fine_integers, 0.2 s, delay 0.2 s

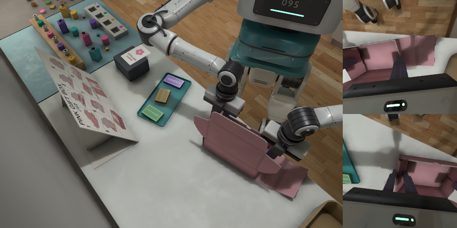R 417 -107 52, 13 -3 -99, 26 96 0, 26. L 482 92 64, -2 -9 -100, 27 96 -9, 0. Base. Camera 932 -30 910, -49 -25 -84, -39 92 -5
41684,-10737,5195,3990,29816,-208,2627,48237,9223,6388,-4249,-31014,1418,0,0,0,0

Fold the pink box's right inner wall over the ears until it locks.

41573,-10552,2791,3593,26943,-791,856,48058,9319,5728,-4244,-30934,1378,0,-12,1,0
